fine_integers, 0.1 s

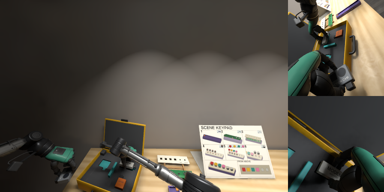R 569 -42 874, -10 1 -100, 85 -51 -9, 25, tips 14 26 124, 24 66 125, 6 67 125, -10 42 56, -22 42 51. L 544 246 932, -1 0 -100, 1 100 0, 26, tips 15 -18 124, 15 -72 125, 6 -45 63, -10 -42 56, -22 -42 51. Base. Camera 116 -23 1424, 93 -25 -28, -25 -97 1
56937,-4244,87360,-26804,-15179,1211,2534,1435,2600,12445,2367,6594,12548,600,6673,12520,-980,4221,5638,-2201,4173,5112,54430,24633,93178,-81,-31341,-45,2557,1462,-1786,12416,1463,-7167,12518,633,-4520,6256,-1013,-4211,5620,-2204,-4219,5099,0,0,0

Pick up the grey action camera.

56885,-4333,87108,-26809,-15177,1209,1081,1584,4030,12050,2266,5809,12351,611,6083,12326,-989,4237,5628,-2169,4176,5101,54410,24625,93227,-84,-31343,-46,1038,1612,-3176,12154,1666,-5890,12254,636,-4438,6311,-1059,-4160,5684,-2168,-4220,5085,1,-1,-1
